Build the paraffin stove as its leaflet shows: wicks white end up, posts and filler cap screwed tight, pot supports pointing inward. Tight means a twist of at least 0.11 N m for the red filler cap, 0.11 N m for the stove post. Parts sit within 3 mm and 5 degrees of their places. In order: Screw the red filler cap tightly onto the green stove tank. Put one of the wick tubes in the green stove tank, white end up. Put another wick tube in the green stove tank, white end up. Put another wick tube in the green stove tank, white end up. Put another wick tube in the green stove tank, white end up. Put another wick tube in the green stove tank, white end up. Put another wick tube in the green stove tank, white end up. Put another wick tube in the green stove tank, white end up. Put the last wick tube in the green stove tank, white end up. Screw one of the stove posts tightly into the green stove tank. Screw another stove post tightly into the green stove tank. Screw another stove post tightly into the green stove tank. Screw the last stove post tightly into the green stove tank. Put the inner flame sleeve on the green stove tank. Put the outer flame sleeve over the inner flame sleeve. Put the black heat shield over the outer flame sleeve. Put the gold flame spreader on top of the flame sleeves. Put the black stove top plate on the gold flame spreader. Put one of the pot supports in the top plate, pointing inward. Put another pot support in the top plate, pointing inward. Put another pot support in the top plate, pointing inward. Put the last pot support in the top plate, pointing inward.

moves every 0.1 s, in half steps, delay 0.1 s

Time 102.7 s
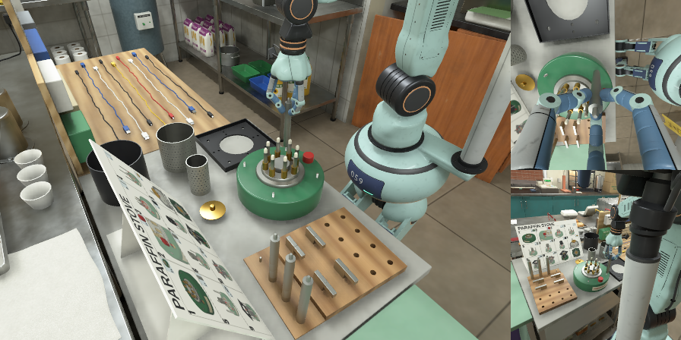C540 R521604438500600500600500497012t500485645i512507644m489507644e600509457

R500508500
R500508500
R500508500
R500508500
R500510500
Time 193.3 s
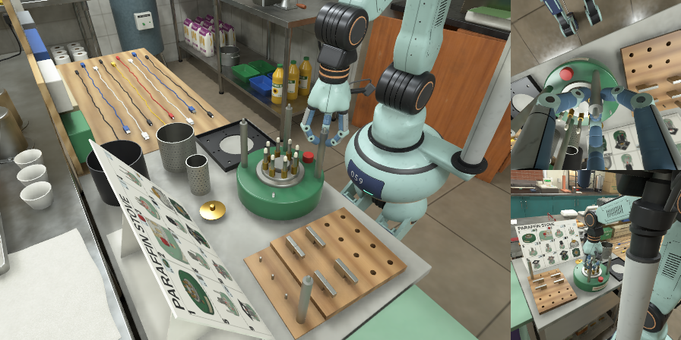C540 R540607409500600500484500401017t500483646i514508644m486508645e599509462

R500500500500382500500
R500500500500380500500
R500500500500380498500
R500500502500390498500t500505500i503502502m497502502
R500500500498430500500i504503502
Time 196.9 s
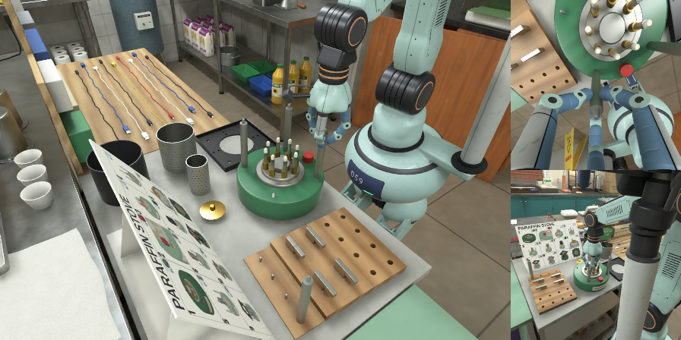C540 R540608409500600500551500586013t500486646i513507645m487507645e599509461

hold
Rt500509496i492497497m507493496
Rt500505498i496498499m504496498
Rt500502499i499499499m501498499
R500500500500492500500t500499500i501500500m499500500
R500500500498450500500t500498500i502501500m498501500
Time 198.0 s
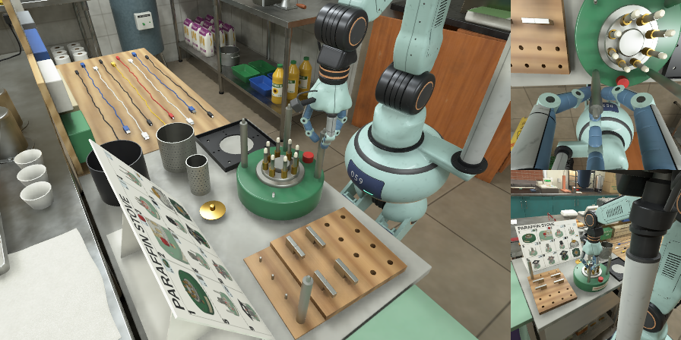C540 R540608409500600500484500599018t500483646i515508645m485508645e599509461

R500500500500380500500t500497500i502501501m499501501
R500500500500380500500
R500500500500380500500i502501501m499501501
R500500500500380500500m499501500
R500500500500380500500m499501500
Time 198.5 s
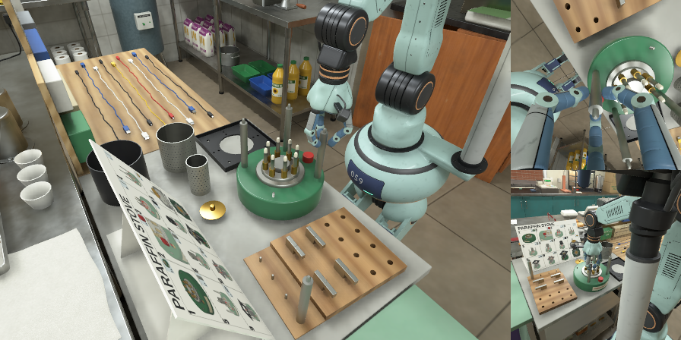C540 R540608409500600500402500517022t500480646i516509646m484509646e599509462

R500500500500380498500
R500500500500380498500
R500500500498380500500
R500500500498378500500
R500500500500380500500
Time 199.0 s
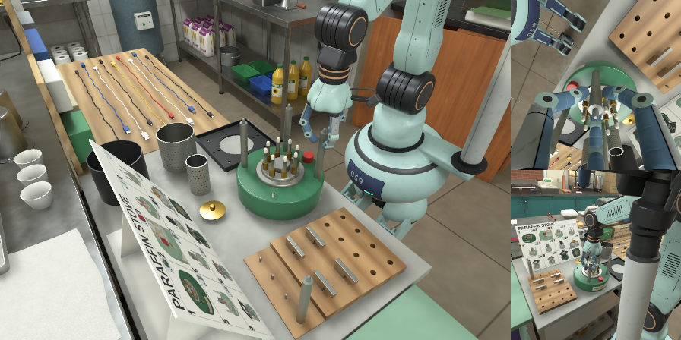C540 R540608409500600500433500426023t500480646i517509646m483510646e599509462

R500500500500382500500
R500500500500382500500
R500500500500382500500
R500500500500380500500
R500500500500380500500
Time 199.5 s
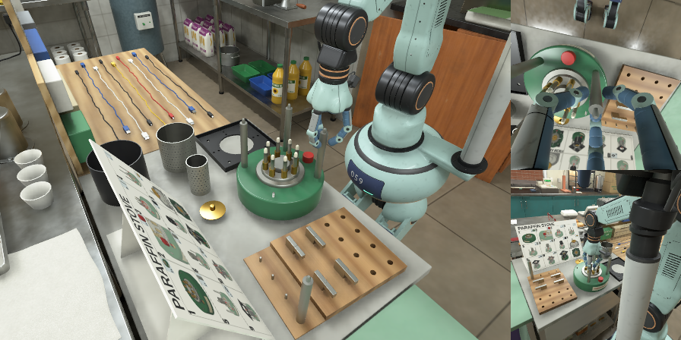C540 R540608409500600500548500412023t500480646i517509646m483510646e599509461

R500500500500388500500t500504500i496498500m504498500
R500500500500430500500
Rt500504500i496498500m504498500
Rt500504500i496498500m504498500
R500500500500500500500t500499500i501500500m502499500
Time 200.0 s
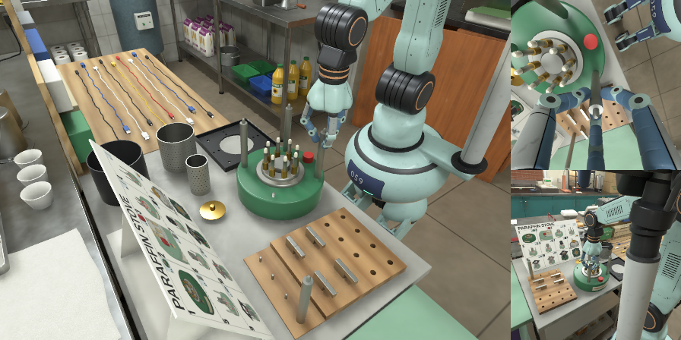C540 R540608409500600500591500459016t500484647i514508647m486508647e599509461

Rt500503498i495497497m505497497
Rt500508496i490494494m510494494
hold
R500500500500508500500t500507497
R500500500500550500500
R500500500500594500500
R500500500500614500500t500507497i490495495
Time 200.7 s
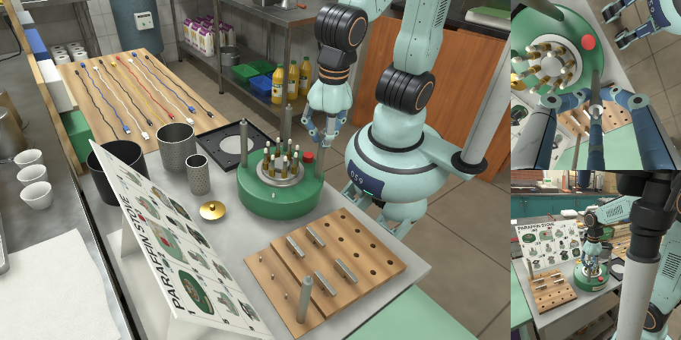C540 R540608409500600500584500445013t500485646i513507646m488507646e599509461

R500500500500618500500t500508496i489494494m510494494
R500500500502622500500t500509495i487493493m511493493
R500500500502620500500t500510495m512492493
R500500500500620500500
R500500500500622500500
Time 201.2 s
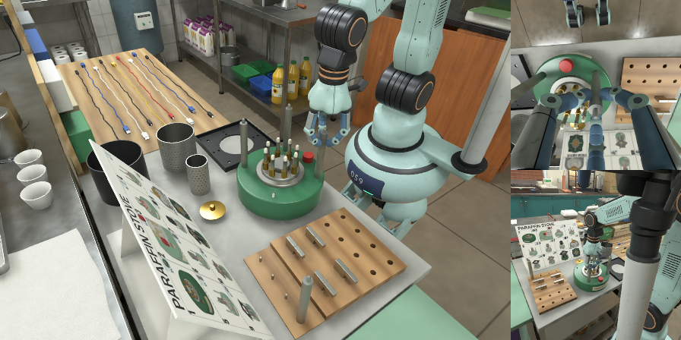C540 R540608409500600500490500401013t500485646i513507646m488507646e599509461

R500500500500620500500i487493493
R500500500500620500500
R500500500500618500500
R500500500502620500500
R500500500502620500500
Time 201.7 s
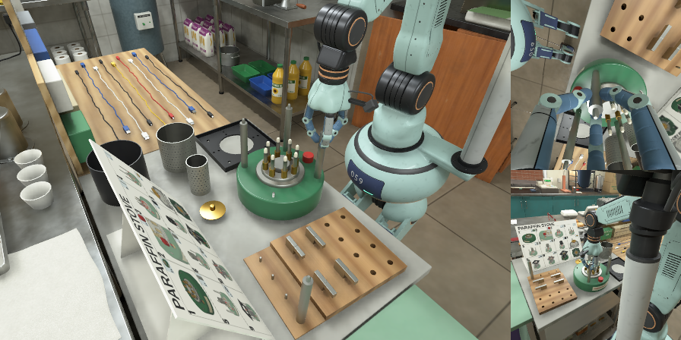C540 R540608409500600500406500466013t500485646i513507646m488507646e599509461

R500500500500622500500
R500500500500620500500
R500500500500620500500
R500500500502620500500
R500500500502620500500
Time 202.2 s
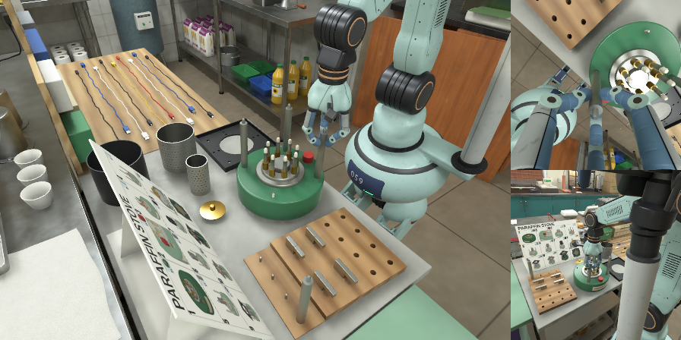C540 R540608409500600500429501570013t500485646i513507646m488507646e599509461

R500500500502620502500
R500500500500620502500
R500500500500622500500
R500500500500614500500
R500500500500568500500
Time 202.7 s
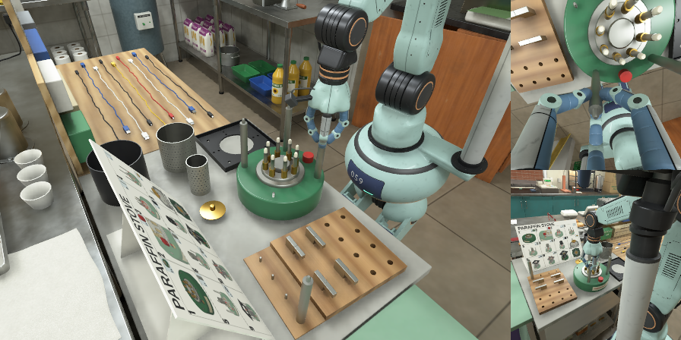C540 R540608409500600500542500591013t500485646i513507646m488507646e599509461

R500500500500526500500
hold
hold
Rt500507497i490495495m508493495
R500498500500492500500t500502499i496498498m503498498
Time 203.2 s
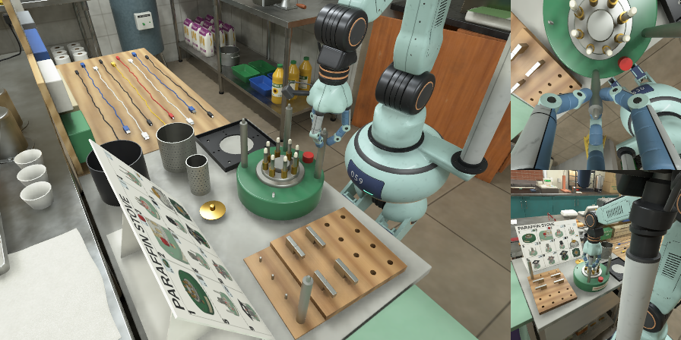C540 R540608409500600500560500580013t500485646i513507646m488507646e599509461

R500498500500452500500t500499500i501501500m499501500
R498500500500408500500t500497500i503501500m498502500
R500500500500386500500i503501500m498502500
R500500500500384500500
R500500500500382500500
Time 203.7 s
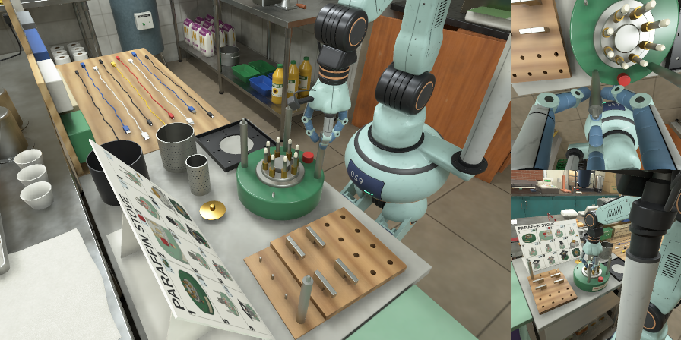C540 R540608409500600500485500599020t500482646i516509646m485509646e599509462

R500500500498384498500t500499500i501501500m499501500
R500500500498384498500i501501500m499501500
R500500500500382500500t500499500m499501500
R500500500500384500500
R500500500500384500500m499500500
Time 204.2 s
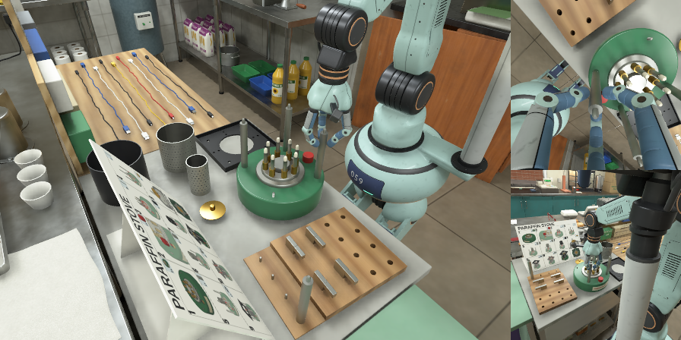C540 R540608409500600500410500543022t500481646i517510646m484510646e599509461

R500500500498384500500i501500500
R500500500498382500500t500499500
R500500500500384500500
R500500500500382500500
R500500500500382500500
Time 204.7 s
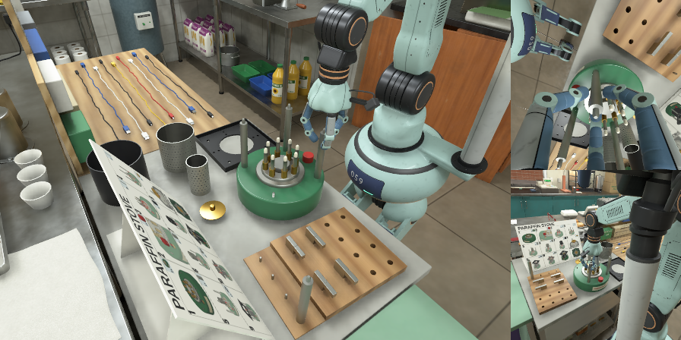C540 R540608409500600500420500439024t500480646i517510646m483510646e599509462

R500500500500384500500
R500500500500382500500
R500500500500384500500
R500500500500384500500
R500500500500382500500
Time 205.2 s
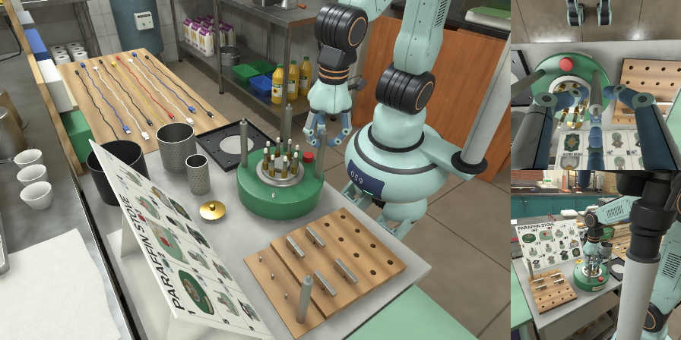C540 R540608409500600500517500402024t500480646i517510646m483510646e599509462

R500500500500384500500
R500500500500382500500
R500500500500384500500
R500500500500384500500
R500500500500382500500
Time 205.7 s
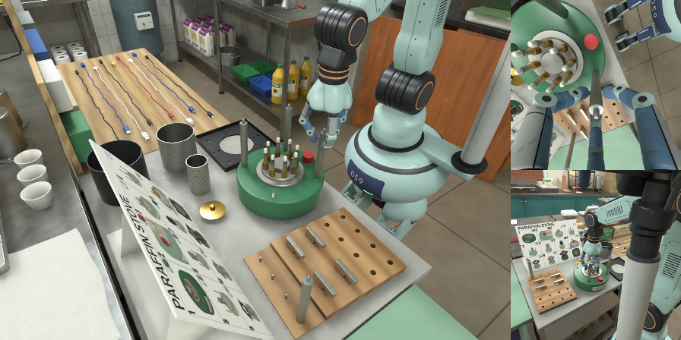C540 R540608409500600500598500481024t500480646i517510646m483510646e599509461

R500500500500392500500t500504500i496498500m504498500
R500500500498434500500
R500500500498478500500i496498500m504498500
R500500500500496500500t500504500i496498500m504498500
Ri498499500m500500501
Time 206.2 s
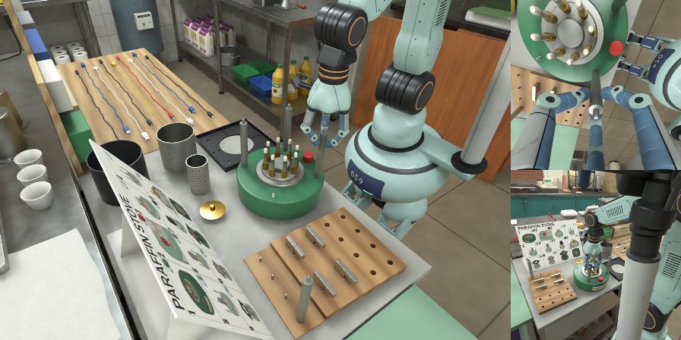C540 R540608409500600500595500533017t500484646i514508647m486508647e599509462

Rt500499500m501499499
Rt500508495i487493492m513492492
Rt500517490i476486483m524486483
R500500500500508500500i477487484
R500498500500548500500t500516491
R500498500500592500500t500517491m523487484
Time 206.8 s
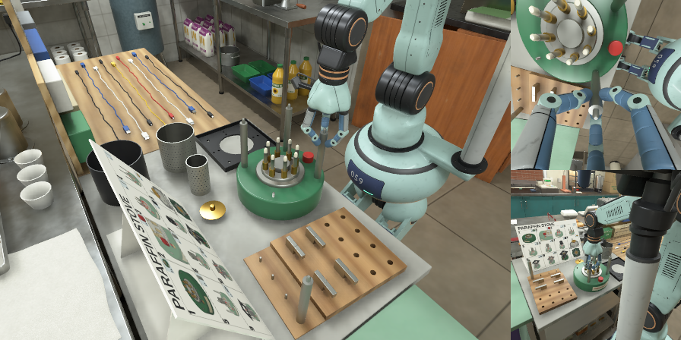C540 R540608409500600500595500531012t500486645i512507646m488507646e599509461

R500498500500612500500t500518490i475487483m524486483
R500498500500616500500t500520488i473485480m527484480
R500500500502616500500t500523486i470483476m529483476
R500500500502618500500
R500498500500616500500m529483477
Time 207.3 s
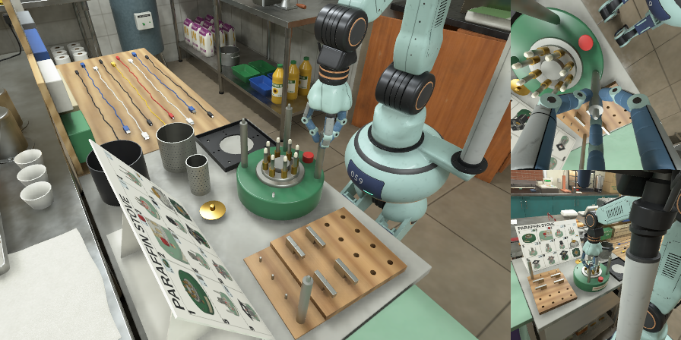C540 R540608409500600500578500437011t500486645i512506646m488507646e599509461

R500498500500616500500
R500500500500614500500
R500500500500616500500
R500500500500616500500
R500500500500616500500
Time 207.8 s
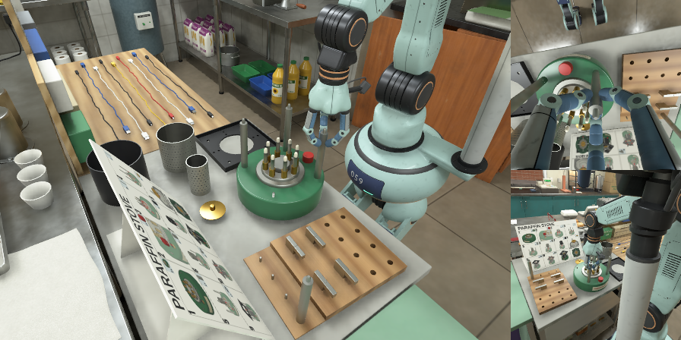C540 R540608409500600500480500402011t500486645i512506646m488507645e599509461

R500500500500616500500
R500500500500616500500
R500500500500614500500
R500500500500616500500
R500500500500618500500
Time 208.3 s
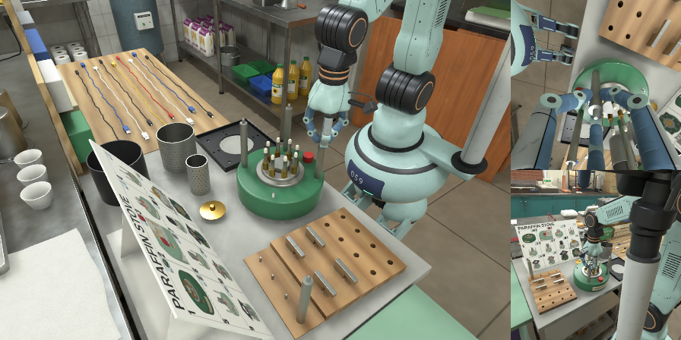C540 R540608409500600500402500482011t500486645i512506646m488507645e599509462

R500500500500610500500
R500500500500566500500
R500500500500524500500
hold
hold
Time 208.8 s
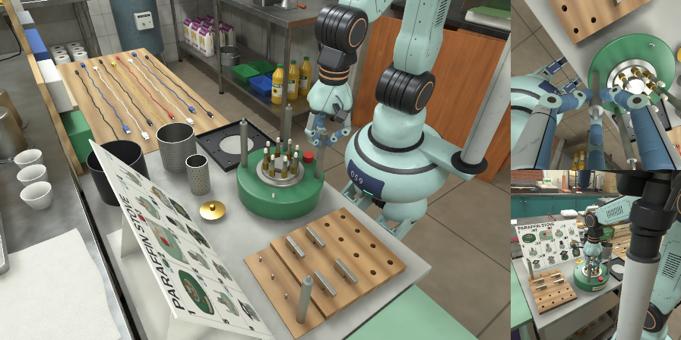C540 R540608409500600500410500544011t500486645i512506646m488507645e599509461

R500500500500518500500
R500500500500536500500
R500500500500542500500
R500500500500544500500
R500500500500544500500
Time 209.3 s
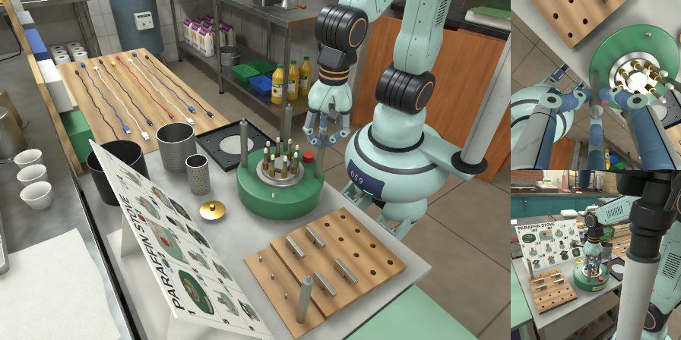C540 R540608409500600500421500562011t500486645i512506646m488507645e599509462

R500500500500544500500
R500500500500544500500
R500500500500544500500
R500500500500542500500
R498500500500542500500i469485476m527481477
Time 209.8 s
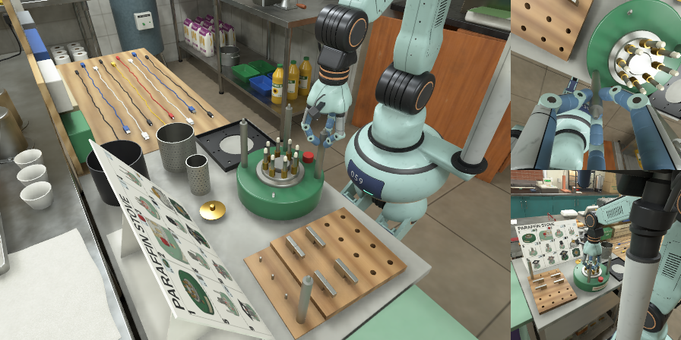C540 R540608409500600500456500590011t500486645i513505646m489508645e599509462

R498500498500544500500
R498500498500544500500
R498500500500544500500i468488476m526480478
R498500500502542500500
R498500500502544500500i466490476m524477478
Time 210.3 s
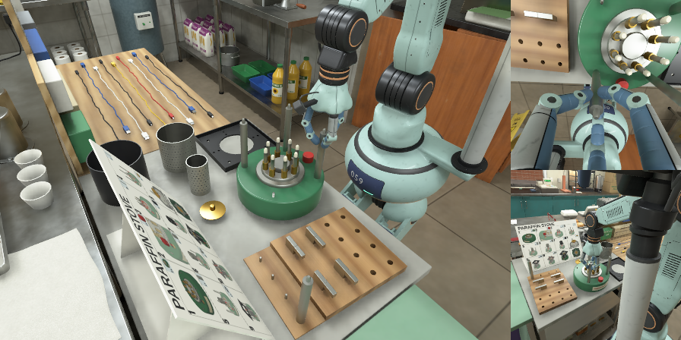C540 R540608409500600500492500600011t500487645i514503645m491510645e599509462

R498500500500542500500
R498500500500526500500i465491476m522476478
hold
R500500500500498500500i465493476m522474478
hold
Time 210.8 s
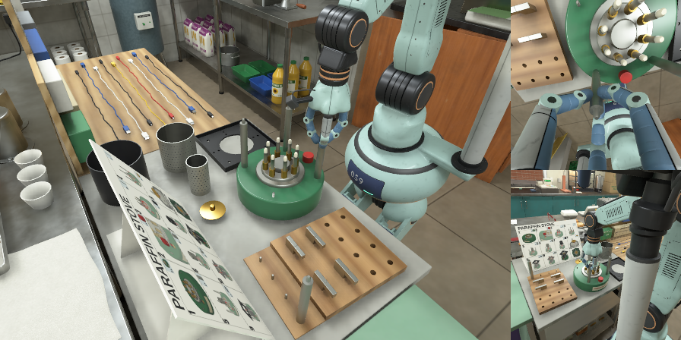C540 R540608409500600500519500598011t500487645i514503645m492510645e599509461

hold
Rt501522486i464494476m521473478
hold
Rt501517490i471492481m519480483
Rt500506497i490498496m506493496
R500498500t500499500i501500500m499500500
R500496500t500497500i502502500m497501500
R500496500t500497500i502502500m497501500
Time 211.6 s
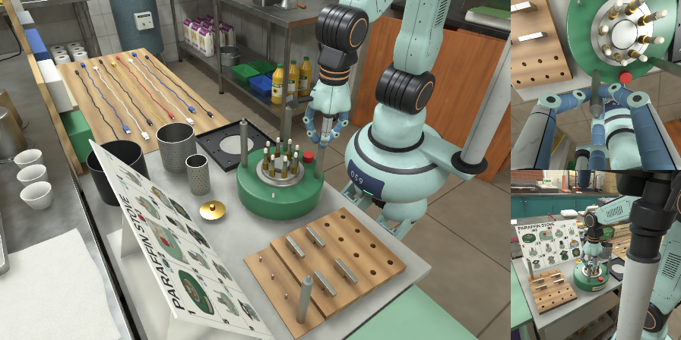C540 R540608409500600500517500598015t500485645i516503646m490511646e599509462

R500488500
R500476500i501501500
R498452494500494500500t500499500i501502500m497500500
R495428484500482500500t500498501i501504501m496500501
R489416455500462500500t500498501m496499501
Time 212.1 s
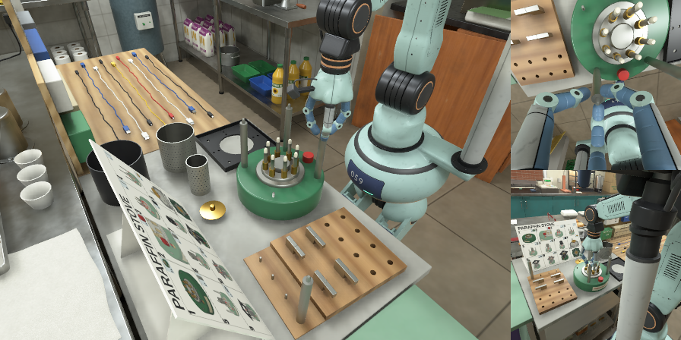C540 R540598407500600500512500599021t500482645i518506646m486512646e601509463

R483420423500442500500t500496501i502504501m495500501
R475446392500426498500i502503500
R471478372500416498500t500497500m497500500
R469506364500410500500i501502500m498500500
R471522366498408500500t500499500
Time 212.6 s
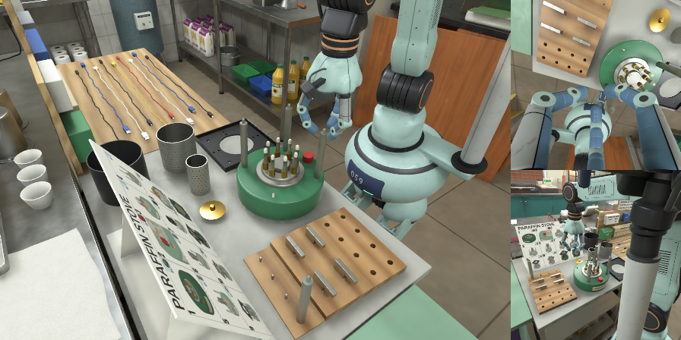C540 R533586379500600501446499584029t500477646i520511647m481511647e585512447

R473532368498406498500
R473538370498406500500
R473542368498410500500
R473544372498416500500
R474552378498424500500
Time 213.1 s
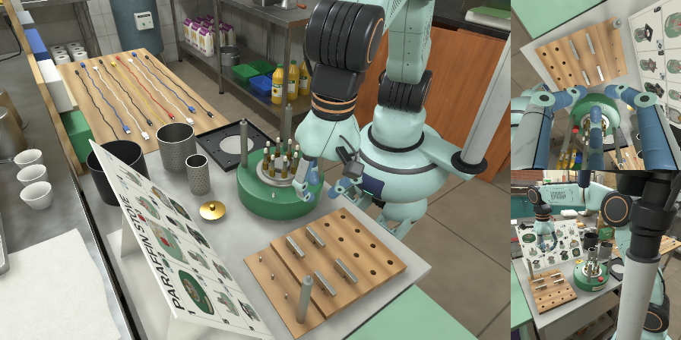C540 R526595344500600501401500516030t500477646i520511647m480511647e570529418

R475558390496438500500
R482556415496460500500
R488550445498480502500
R494540472498492502500
R497528488
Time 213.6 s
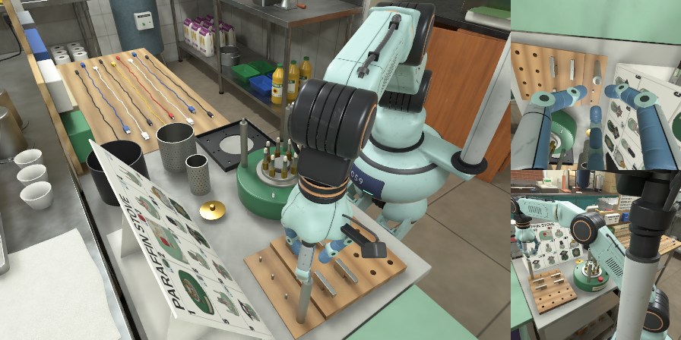C540 R522607325500600501401500484030t500477646i520511647m480511647e564546401

R498514496
hold
hold
hold
R502512500
R504524500500498500500
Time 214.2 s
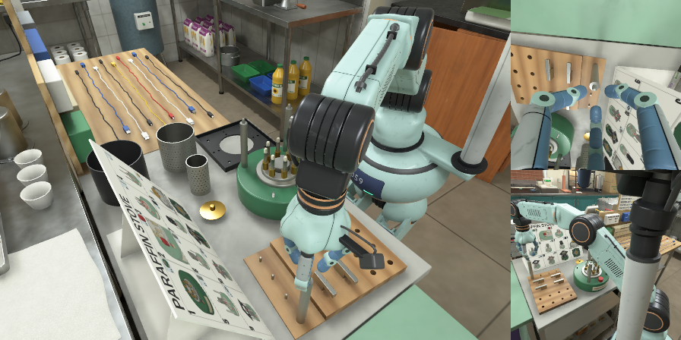C540 R522610324500600500401500483030t500477646i520511647m480511647e564548400

R504532500
R502532500
R500532500
R500530500
R500528500
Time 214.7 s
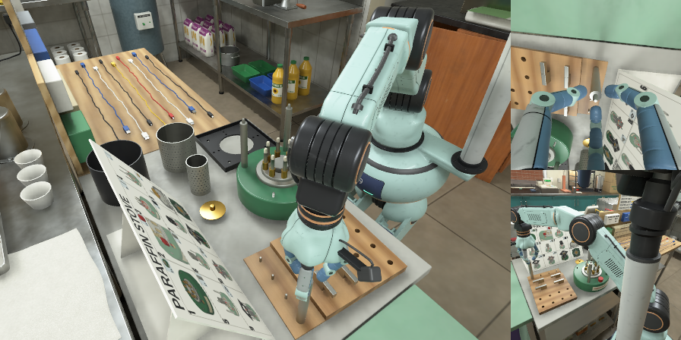C540 R522618324500600500402500483030t500477646i520511647m480511647e564548400

R500526500i499500500m501500500
R500520500t500504499i494497498m506497498
R500514500t500502500i498499500m502499500
R500508500t500505498i493496497m506496497
Rt500499501i501500501m499500501
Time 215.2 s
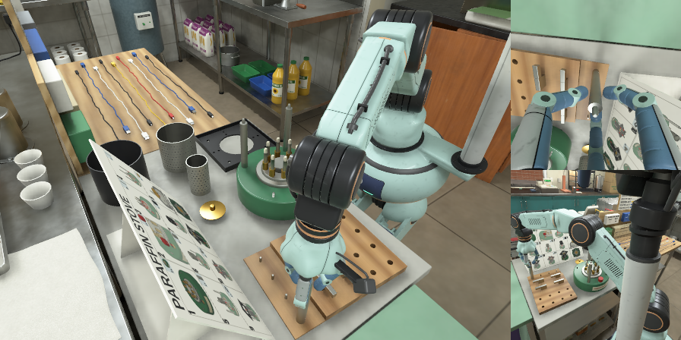C540 R522624324500600500402500483024t500479646i517510646m483510646e563549399

Rt500503499i495497498m505497498
Rt500502501i499499501m501500501
Rt500503501i498499501m502499501
Rt500503501i498499501m501499501
Rt500504501i497498501m503498501
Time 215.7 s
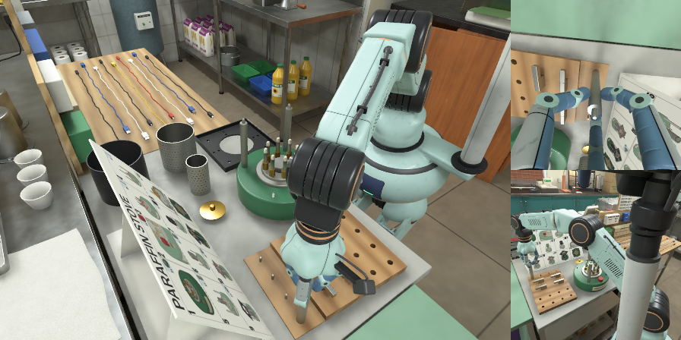C540 R522624324500600500402500483017t500482646i514508646m486508646e563549399

Rt500501500i500500501m504498500
Rt500505497i494496496m506496496
Rt500511494i486492491m513493492
Rm512493492
hold
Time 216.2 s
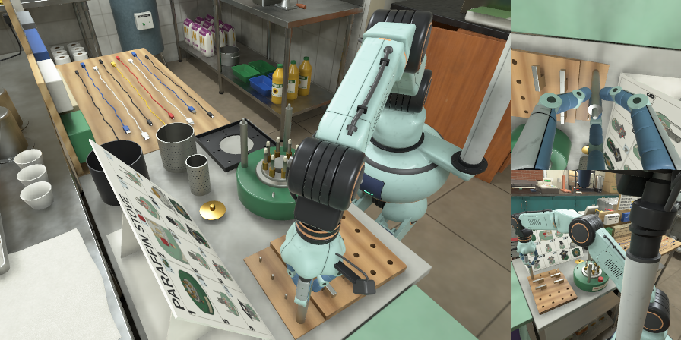C540 R522624324500600500402500483013t500484646i512507646m488507646e563549399

hold
R500494500
R500486500
R500476500
R500464502500498500500
R497450518500480500500t500511495m512492493
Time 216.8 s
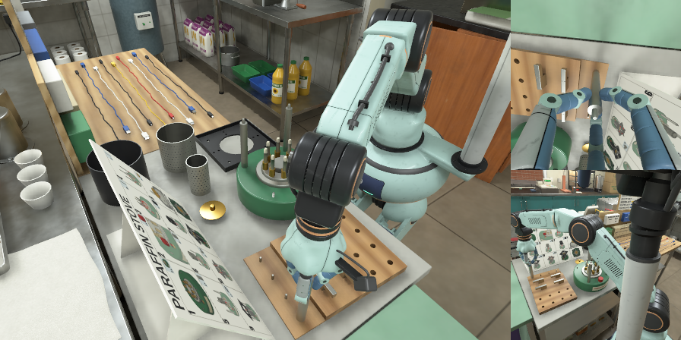C540 R522621324500600500402500482013t500485646i512507646m488507646e564548400

R494442536500456500500t500512494i485492491m513491492
R490446553500430500500t500514493i483491489m515490490
R490456565502410500500i482490489m516490490
R489468567502402498500
R490474563500398498500
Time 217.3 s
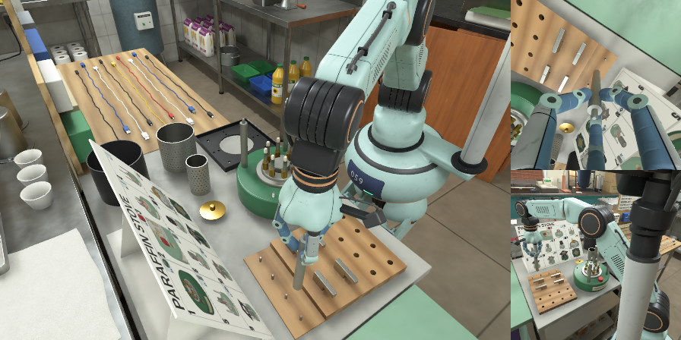C540 R521608335500600500422499438012t500485646i512507646m488507646e565538409

R490478561500398500500
R490480561500396500500
R490482559500398500500
R490484557502398500500
R490486557502398500500
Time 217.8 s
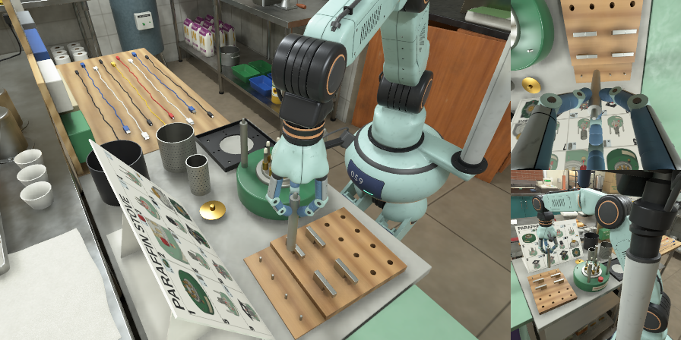C540 R518602351500600499506499400012t500485646i512507646m488507646e568527422

R490486557500398500500
R490486559500398500500
R490486561502398500500
R490488563502398500500
R490492565500400500500
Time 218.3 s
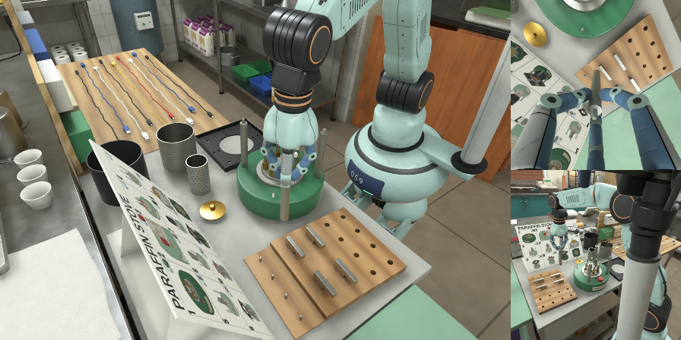C540 R515598369500600500589500455012t500485646i512507646m488507646e572520434

R487494573500400500500
R487500575500404500500
R489512569502424500500
R490522555502450500500
R494524534502474500500i484490490
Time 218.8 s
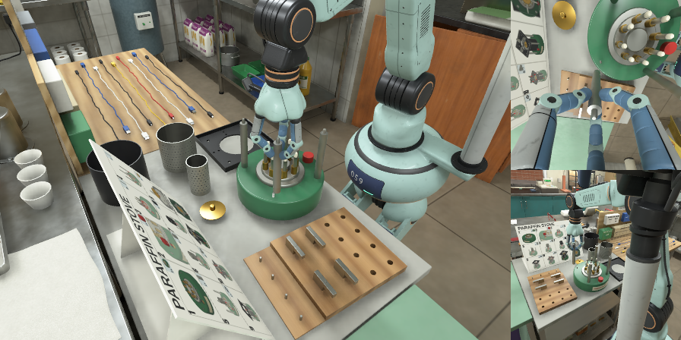C540 R512600388500600500594500534012t500485646i512507646m488507646e576516443

R497520514
R500512504
hold
hold
hold
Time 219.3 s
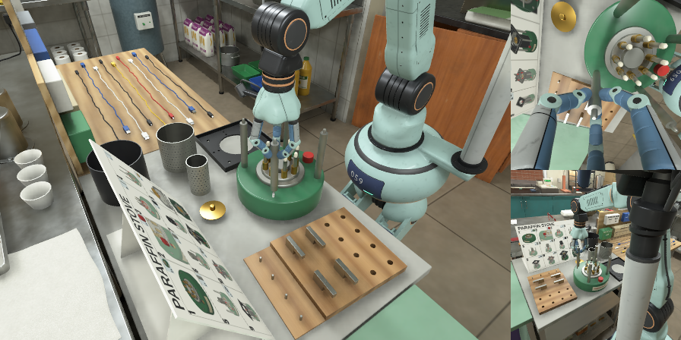C540 R511603391500600500592500540012t500485646i512507646m488507646e576516443

R498498496
R499500492
R499502492
R500506496
R500510500
R500512502
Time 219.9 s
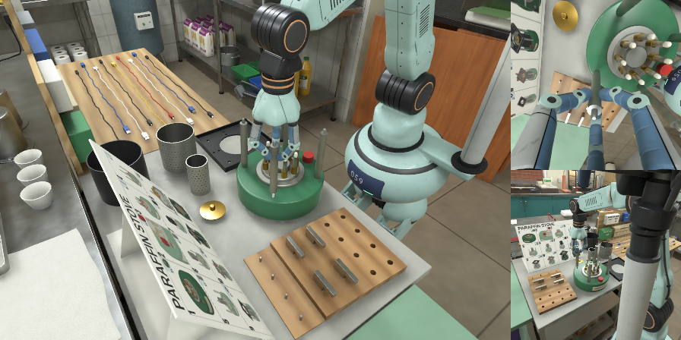C540 R511604390500600501592500540012t500485646i512507646m488507646e575516442

R500510500
R500510500
R500510500
R500512500
R500508500
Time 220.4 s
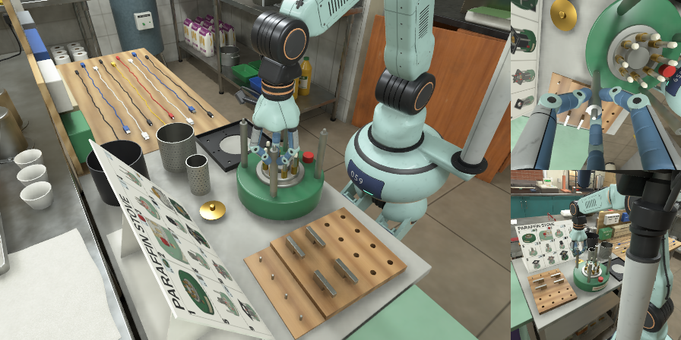C540 R511607390500600501592500540012t500485646i512507646m488507646e575517442

R500500500
R498500498i482488488m516488489
hold
hold
hold
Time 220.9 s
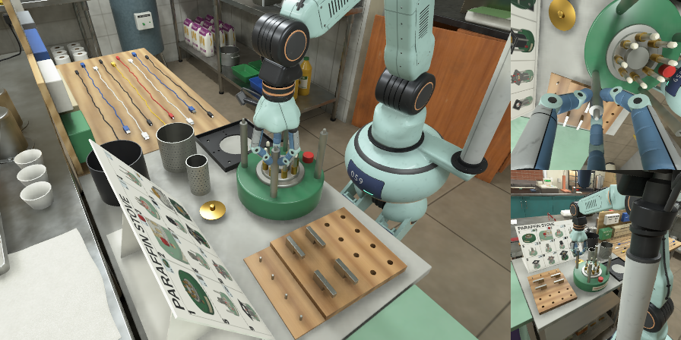C540 R511607390500600501592500540012t500486646i512508646m489508646e575517442

hold
hold
R498500498498550500500
R498500498500598500500
R498500500500616500500i482489489m515487489
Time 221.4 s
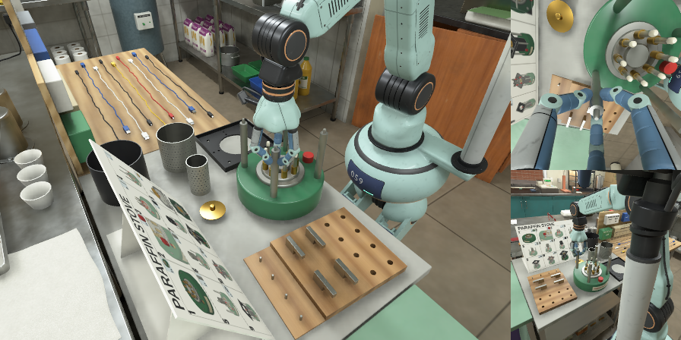C540 R511607390500600500597500526012t500486646i513507646m489508646e575517442

R500500500500620500500
R500500500500622500500
R500500502502620500500
R500500502502620500500
R500500500500618500500
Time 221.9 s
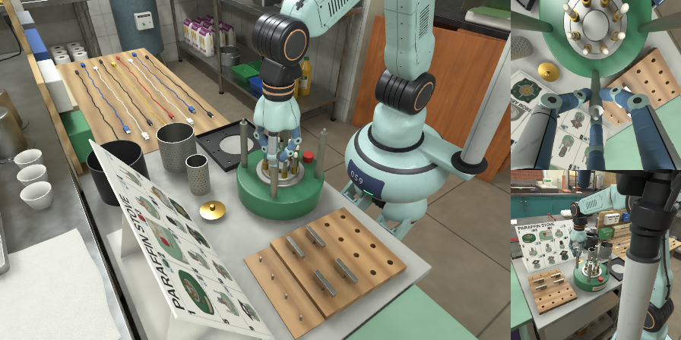C540 R511607390500600500558500418012t500486646i512507646m489507645e575516442

R500500500500618500500
R500500500500618500500
R500500500500618500500
R500500500500620500500
R500500500500620500500
